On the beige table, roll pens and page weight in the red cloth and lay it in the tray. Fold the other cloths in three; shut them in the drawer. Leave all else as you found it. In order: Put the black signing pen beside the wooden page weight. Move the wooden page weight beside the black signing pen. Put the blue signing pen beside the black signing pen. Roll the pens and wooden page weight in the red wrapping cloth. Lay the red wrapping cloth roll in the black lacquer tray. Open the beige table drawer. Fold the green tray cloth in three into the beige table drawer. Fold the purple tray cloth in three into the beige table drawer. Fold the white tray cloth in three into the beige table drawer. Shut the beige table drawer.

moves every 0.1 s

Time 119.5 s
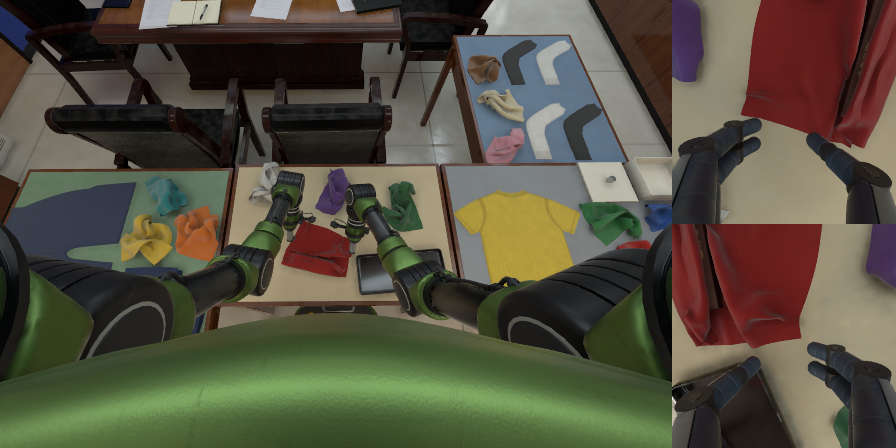C569 R515742327500600500516500599051t500466645i512533647m488533647e546651270 L461743339500600499480499402049t500533646i512468647m488467647e451648280 E500569

hold
L500499500501501500500
hold
hold
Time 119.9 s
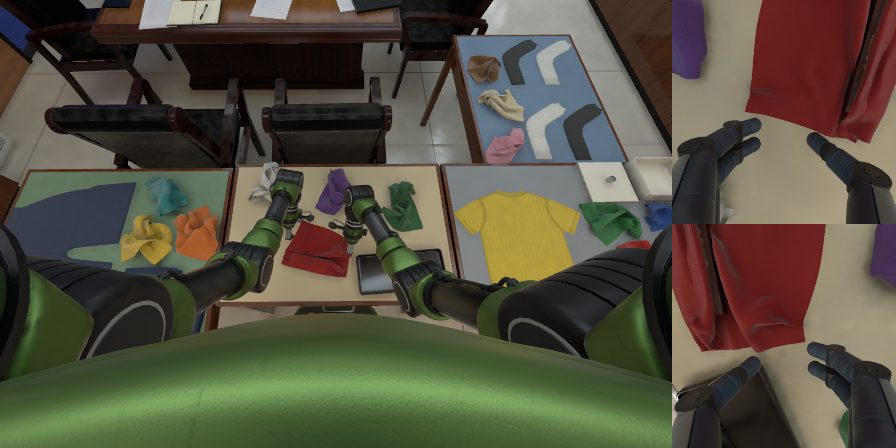C569 R514743326500600500517500599051t500466645i512533647m488533647e546651270 L460743339500600500479500402049t500534646i512467647m488467647e451648280 E500569

hold
R498505499500497500500t500502500i500499500m500499500 L506505501500497500500t500499500i500501500m500501500
R495511499500494500500t500506499i500495499m500495499 L512510501500495500500
R493516498500491500500t500502500i500498500m500498500 L517515502500493500500
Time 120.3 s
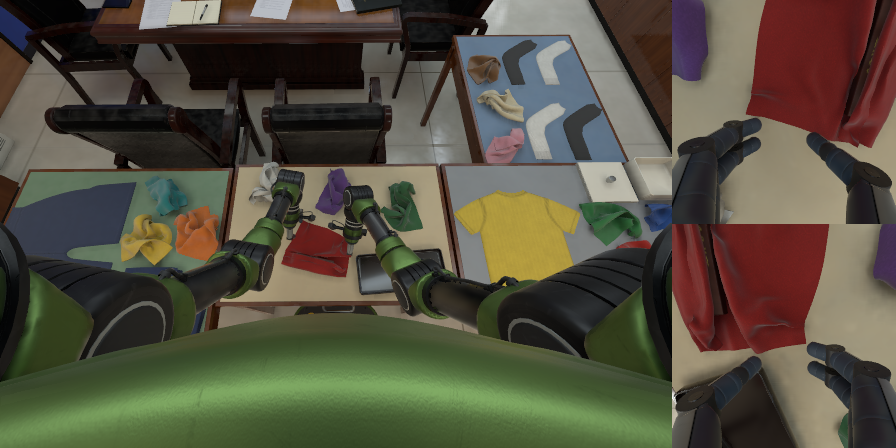C569 R514744326500600500514500599047t500468645i512532646m488532646e546651271 L462744340500600500481500402048t500533646i512468647m488468647e451647282 E500569

R492517499500490500500t500506499i500495499m500494499 L519516501500493500500
R492517498500490500500t500499500i500499500m500499500 L519516502500493500500
R492516498500490500500 L518516502500493500500
R494514498t500498501i500501501 L513514501
